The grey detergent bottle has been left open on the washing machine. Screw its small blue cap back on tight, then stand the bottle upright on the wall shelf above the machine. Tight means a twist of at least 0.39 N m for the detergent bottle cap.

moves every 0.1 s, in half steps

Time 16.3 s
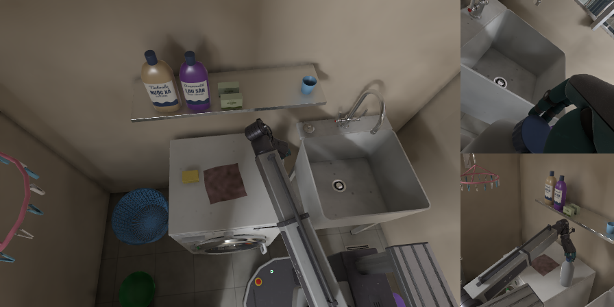C561 R545749386500600500600500492044t514517621i524575623m506577622r492529565l483531556e523704361

R498500499500418500500t501494500i499510500m500510500r500499505l499500505
R499498498500398500500t501496500i500507499m500507500r499502509l499501510
R499498498502392501500t500499500i500502499m500502500r499502507l500501509
R497498497502392501500i500499500m500498500r499501504l500500503
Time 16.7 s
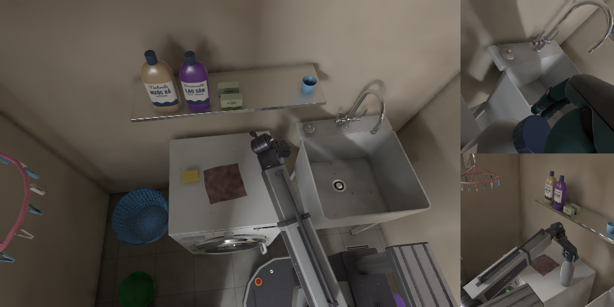C561 R544749387500600499583501556057t515512622i524583622m506585622r492530573l482531565e530704345

R497498497502394501500r500501503l500500504
R497498497502392501500r500501503
R499498498502392501500
R501498498501392502500l500501502
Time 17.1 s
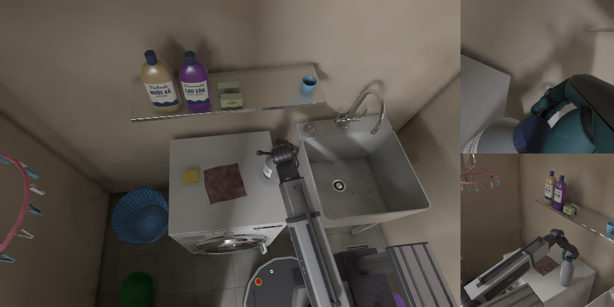C561 R544749386501600499518501598056t515512622i524582623m506583623r492531577l482531569e546705335

R500500500501394502500l500501502
R498500499501392502500
R498500499499394502500i500499500m500499500
R498498499499394502500t500503500i500495500m500495500
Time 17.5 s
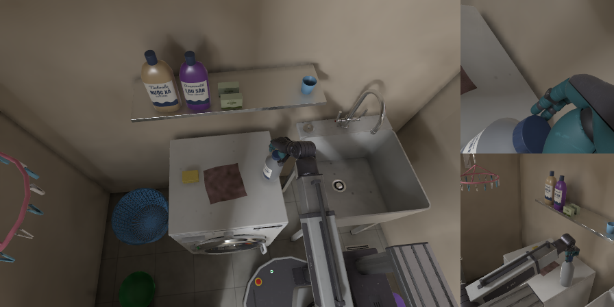C561 R544749386501600500444501583055t515512622i524582623m506583623r492531578l482532570e563705341

R498498499499398502500t500507500i500492500m500492500
R498498499499434504500t500510500i500490500m500490500
R499498498499474504500t500509500i500495500m500496500
Rt500495500i500496500m500496500
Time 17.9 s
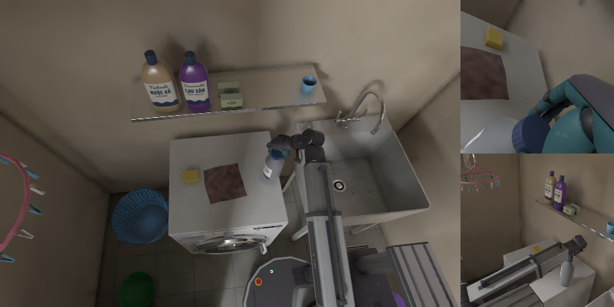C561 R544749387500600500412500547041t515518622i524574623m506574623r492531578l482532570e569705352

Rt500503499i499496499m500497499
Rt502518495i499488498m500490497r500499496l501500498
R498500499t503533490i498483496m500484495l501499496
R498504499t504534489i498481496m500483494r500499496l502499496
